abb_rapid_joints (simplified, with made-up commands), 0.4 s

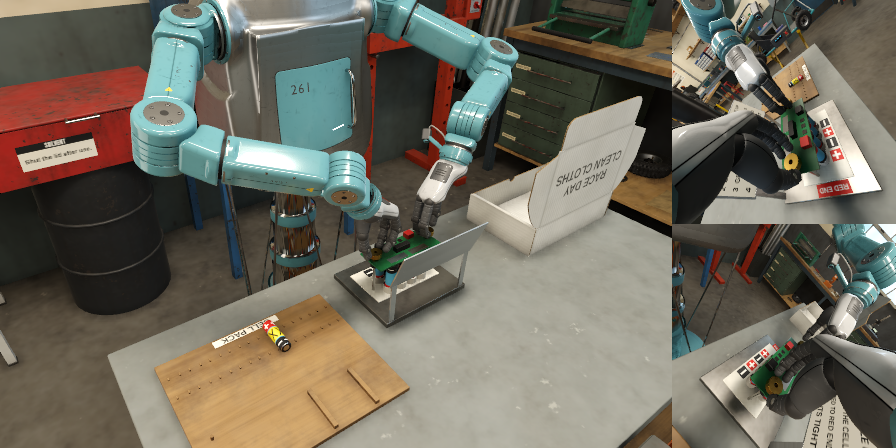R joints 76 37 -93 92 104 -51 -52, 429 -87 984, 0 -1 -100, -11 99 -1, 28, tips 14 25 124, 24 68 125, 7 68 125. L joints 69 36 -86 101 73 -48 -8, 434 52 984, 0 1 -100, -32 95 1, 27, tips 15 -26 124, 24 -68 125, 6 -68 125. Torso joints 424. Base. Camera 994 -622 1557, -66 51 -55, 61 79 0
T_ROB_R: MoveAbsJ [76.1,36.9,-93.1,92.1,104.4,-51.3,-52.0], v10, fine, tool0;
T_ROB_R: g_MoveTo 27.9;
T_ROB_R: Set_thumb [14.4,25.0,124.0];
T_ROB_R: Set_index [23.7,67.9,125.5];
T_ROB_R: Set_middle [6.5,68.0,125.2];
T_ROB_L: MoveAbsJ [68.9,35.8,-85.9,101.1,73.5,-47.8,-7.8], v10, fine, tool0;
T_ROB_L: g_MoveTo 26.8;
T_ROB_L: Set_thumb [14.6,-26.2,124.3];
T_ROB_L: Set_index [24.0,-68.2,125.0];
T_ROB_L: Set_middle [5.9,-67.8,125.5];
Set_torso [424.2];
Set_base [0.0,0.0,0.0];

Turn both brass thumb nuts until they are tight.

T_ROB_R: MoveAbsJ [75.9,20.8,-89.9,67.8,113.9,-83.3,-100.1], v300, fine, tool0;
T_ROB_R: g_MoveTo 27.8;
T_ROB_R: Set_thumb [14.2,25.4,123.7];
T_ROB_R: Set_index [23.6,67.8,125.5];
T_ROB_R: Set_middle [6.1,68.1,125.1];
T_ROB_L: MoveAbsJ [55.1,31.4,-75.7,113.3,29.1,-72.7,53.5], v150, fine, tool0;
T_ROB_L: g_MoveTo 27.6;
T_ROB_L: Set_thumb [14.8,-26.7,124.4];
T_ROB_L: Set_index [24.0,-67.6,125.0];
T_ROB_L: Set_middle [6.3,-68.3,125.5];
Set_base [-0.1,-0.2,0.0];
